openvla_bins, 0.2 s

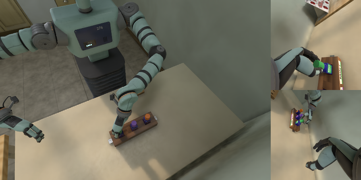R -393 184 493, 13 81 57, 94 9 -33, 45, tips 13 10 105, 21 67 105, 5 68 105. L -79 194 612, 0 55 84, 34 -79 51, 19, tips 13 -25 104, 20 -56 105, 5 -56 104. Base. Camera 724, 1 -55 -83

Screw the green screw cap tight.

128 128 128 128 128 128 142 128 128 128 128 128 128 128 128 128 128 129 127 127 176 200 12 128 134 130 129 124 129 128 126 129 128 128 128
